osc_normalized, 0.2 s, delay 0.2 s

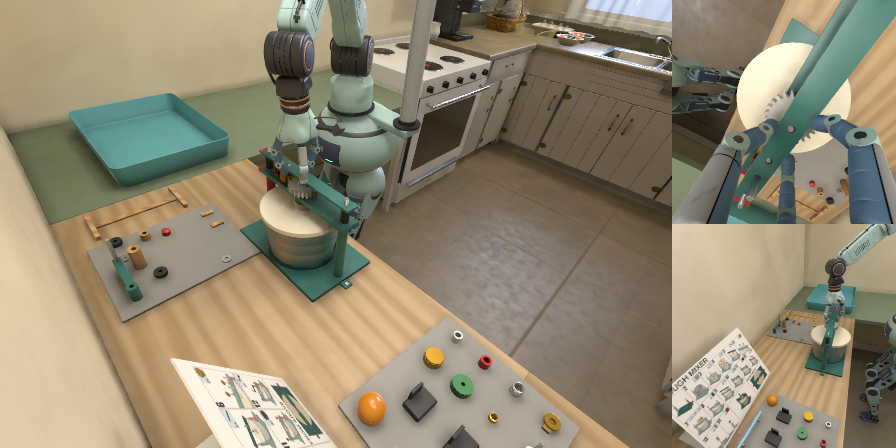R 404 280 241, -11 3 -99, 99 2 -10, 48, tips 0 -16 152, 31 25 148, -32 25 147. Base. Camera 828 817 661, -55 -53 -64, -74 67 7

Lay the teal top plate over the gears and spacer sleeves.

[0.000, 0.000, -0.017, 0.000, 0.000, 0.000, 0.53, 0.000, 0.000, 0.000, 0.000, 0.000, 0.000, 0.000, 0.000, 0.000, 0.000, 0.000, 0.000]
